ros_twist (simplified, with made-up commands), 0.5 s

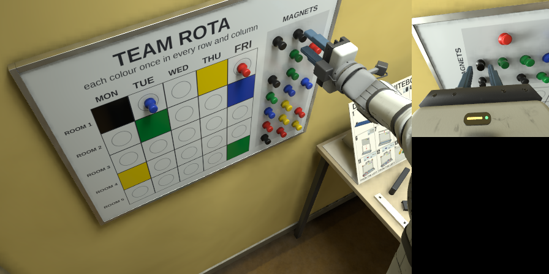R 689 -66 1346, 94 34 -1, -1 1 -100, 35. Camera 19 246 1880, 63 -5 -78, -13 -99 -4

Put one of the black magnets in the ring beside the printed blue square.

twist: {linear: {x: 0.022, y: 0.008, z: 0.001}, angular: {x: 0.00, y: 0.00, z: 0.00}}
gripper: {position: 0.002}
